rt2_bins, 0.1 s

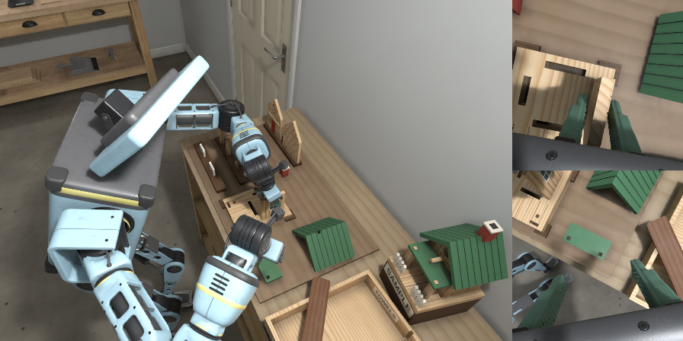R 456 -241 1090, 19 32 -93, 86 -51 0, 80. L 520 37 952, 31 12 -94, 35 -94 -1, 26. Base. Camera 397 -718 1923, 5 68 -73, 100 -7 0

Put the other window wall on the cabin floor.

0 128 128 128 128 128 128 70 126 127 134 128 128 128 194 128 128 128
